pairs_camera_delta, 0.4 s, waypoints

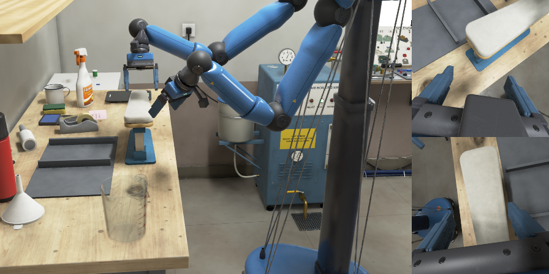R -233 -181 1793, 7 98 -16, -99 5 -11, 94. L -135 -92 1606, -52 56 64, 61 -28 74, 94. Base. Camera 726, 1 -93 -37

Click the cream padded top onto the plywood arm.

R: position x=+7 y=-14 z=-4 rotation rx=-0.1 ry=+0.0 rz=-0.2 | L: position x=+8 y=-4 z=-10 rotation rx=+0.0 ry=+0.1 rz=-0.1 | base forward=+0 left=+0 turn_left=+0.0
